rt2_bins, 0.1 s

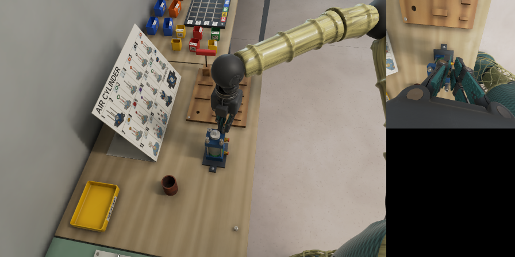R 634 -223 147, 0 0 -100, -99 -13 0, 11. Base. Camera 403 276 921, 33 -46 -83, -86 -51 -7

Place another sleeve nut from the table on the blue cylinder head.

0 128 128 128 128 128 128 255 128 128 128
